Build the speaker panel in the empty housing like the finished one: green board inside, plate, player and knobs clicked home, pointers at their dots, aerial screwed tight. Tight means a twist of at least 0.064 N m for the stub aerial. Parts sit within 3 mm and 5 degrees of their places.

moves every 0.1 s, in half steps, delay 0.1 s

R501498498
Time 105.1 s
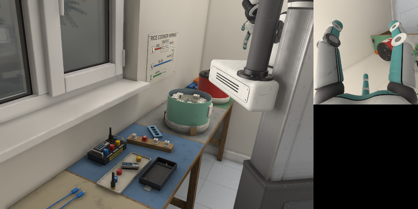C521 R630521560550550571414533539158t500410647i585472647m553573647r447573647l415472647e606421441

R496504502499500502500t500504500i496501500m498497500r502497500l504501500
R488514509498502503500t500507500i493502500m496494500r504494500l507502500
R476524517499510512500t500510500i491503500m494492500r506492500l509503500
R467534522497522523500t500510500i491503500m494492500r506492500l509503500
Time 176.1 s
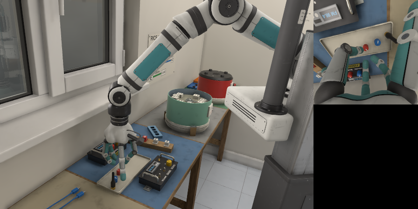C521 R474629434500600500400500506028t500478646i613463629m513517646r487518646l388464630e548496441

R502540501t500501500r501500500
R502526501t500503499i499501501m498498499r502498499l500500499
R503514500t500501500i500501500m500500501r501500500l499500499
R503506500m500501500l499500499
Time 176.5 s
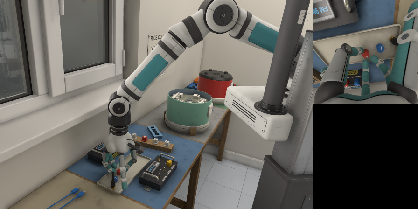C521 R475637434500600500400500503025t500480646i612464630m512517646r488517646l389464630e545501441

Rt500503499i500500499m498498499r502497499l501500501
Rt500500501i502499498m500499500r500500501l499500500
Rt500501500m500499500r500499500l500501500
Rt500504499i502499498m498497499r502497499l502501502
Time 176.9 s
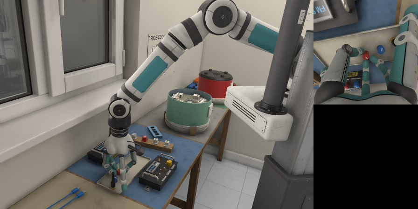C521 R475638434500600500400500504023t500480646i609465633m512516646r489516646l387463629e545501441

Rt500502500i503499497m499499500r501498500l500500499
Rt500503501m498498501r502497501
Rm498498501
Rt500501500m500501500r500499500
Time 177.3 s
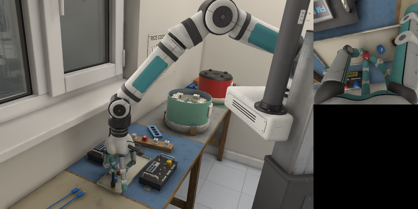C521 R475638434500600500400500504018t500483647i610465632m511515646r490514647l391465633e545501441

Rt500504497i502499498m498498498r502497497l497499497
Rt500507496i499500501m497495497r504494496l501500500
Rt500508495i495501504m496494496r505493495l504501503
R502486501i493502505r505494496l505501504
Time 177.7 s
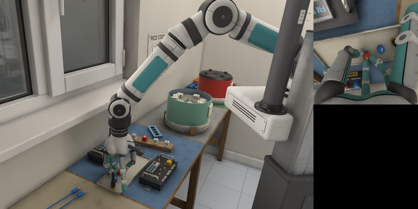C521 R475638434500600500400500504016t500485646i609465633m510514646r491513646l393466635e545501441

R502470501i493502505l503501503
R502454501t500508496i494502504l502500501
R503448500i494502504m496494497
R503464500i494502504l503501502
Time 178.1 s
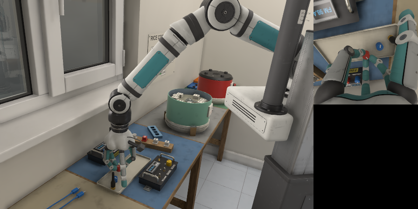C521 R475631434500600500400500504015t500485645i601467639m510513645r491513646l400467639e548496441

R500486500i493502504m495494496r505494496l504502503
Ri494502503r505493496l504502503
R502498501l502501501
R504496501t500510494i496502502m494493495r506492495
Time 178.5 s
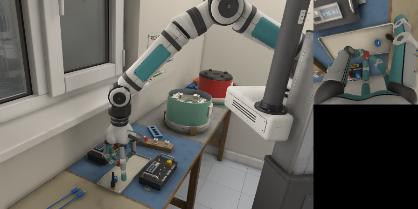C521 R474628434500600500400500504015t500485645i593470643m509513645r491513646l403469642e548495441

R510486500t500512493i497501502m493491494r507491494
R521476499500504500500l502500501
R553470501500512500500l503501502
R584472500500522500500
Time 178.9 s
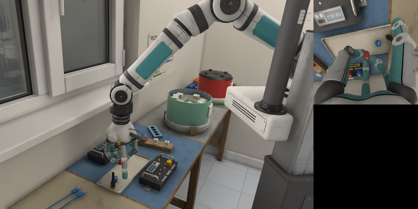C521 R478625434500600500400500506014t500486645i590471645m509513645r491512646l405469642e552488441

R605484499500528500500
R612496500500528500500
R604506501501526498500
R591510501500524497500l499500499
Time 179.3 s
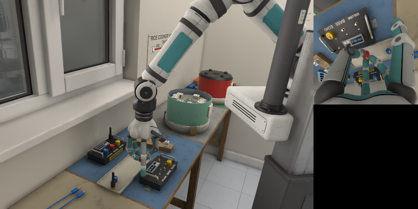C521 R500622434500600500403500525014t500486645i590471645m509513645r491512646l407470644e561476441

R573514501497520500500
R556516501495516503500
R534514502496510502500l502500501
R519512502498504503500
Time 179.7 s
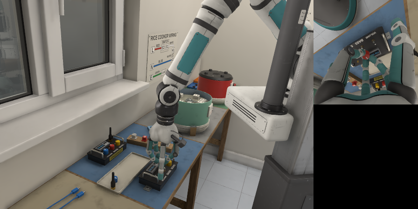C521 R515626434499600498408499539014t500486645i590471645m509513645r491512646l406470643e564473441

hold
hold
R502498501
hold
hold
